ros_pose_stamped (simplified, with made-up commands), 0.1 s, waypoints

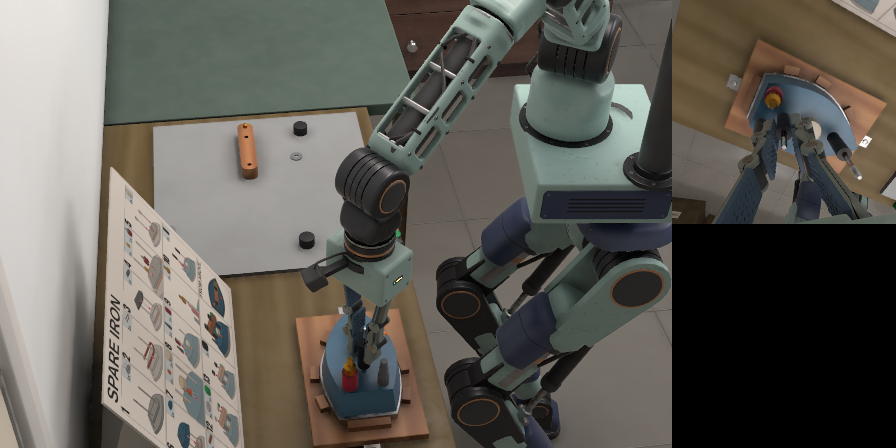R 367 437 900, 1 -1 -100, 74 -68 1, 16. Base. Camera 420 1418 1988, -1 -75 -66, -100 1 1
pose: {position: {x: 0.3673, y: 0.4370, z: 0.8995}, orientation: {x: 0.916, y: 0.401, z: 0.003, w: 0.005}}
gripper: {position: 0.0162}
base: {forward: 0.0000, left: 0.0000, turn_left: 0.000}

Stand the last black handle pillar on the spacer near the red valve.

pose: {position: {x: 0.3673, y: 0.4370, z: 0.8875}, orientation: {x: 0.918, y: 0.398, z: 0.004, w: 0.005}}
gripper: {position: 0.0264}
base: {forward: 0.0001, left: 0.0000, turn_left: 0.000}
